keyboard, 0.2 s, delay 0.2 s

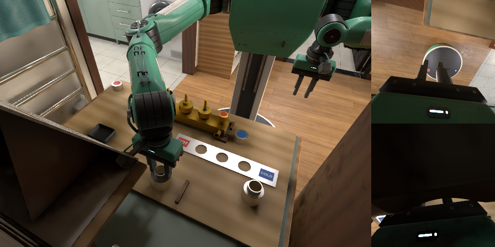R -61 491 326, 0 100 0, -90 0 43, 35. L 400 442 609, 0 100 0, -90 0 43, 26. Camera 560, 1 70 72, 100 -1 0

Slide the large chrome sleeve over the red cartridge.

R> d2 r13 w6 x9
